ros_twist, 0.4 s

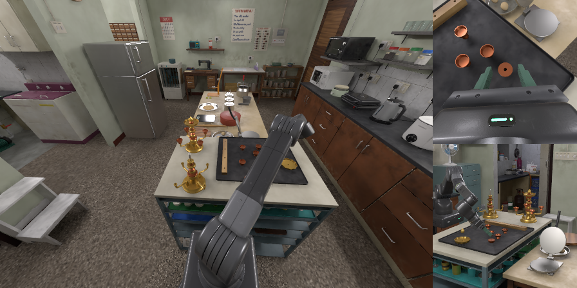R 738 -328 72, 43 52 -74, 77 -64 0, 57. Base. Camera -81 4 679, 79 6 -61, 7 -100 0

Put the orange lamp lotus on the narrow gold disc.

twist: {linear: {x: 0.006, y: 0.012, z: -0.041}, angular: {x: 0.00, y: 0.00, z: 0.00}}
gripper: {position: 0.057}
cmd_vel: {linear: {x: 0.000, y: 0.000}, angular: {z: 0.000}}
